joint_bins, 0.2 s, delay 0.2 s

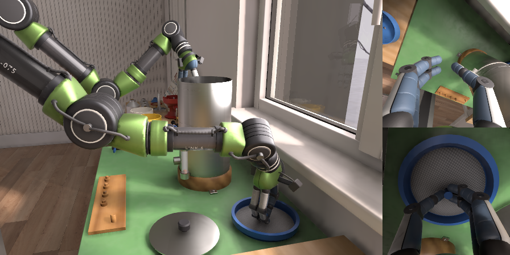R joints 8 43 45 31 -60 127, 756 -270 20, 0 0 -100, -81 -59 0, 3, tips 0 -10 144, 12 11 146, -12 10 146. L joints 6 36 98 41 -107 133, 655 211 263, 8 -3 -100, 48 -88 6, 18, tips 0 18 145, 12 -17 146, -12 -17 146. Torso joints 527. Base. Camera 450 -850 452, 18 94 -29, 98 -19 -1

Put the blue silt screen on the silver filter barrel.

129 121 167 124 98 140 0 128 128 128 128 128 128 128 128 128 128 128 128 128 128 128 38 128 128 128 128 128 128 128 128 128 128 128 128 128
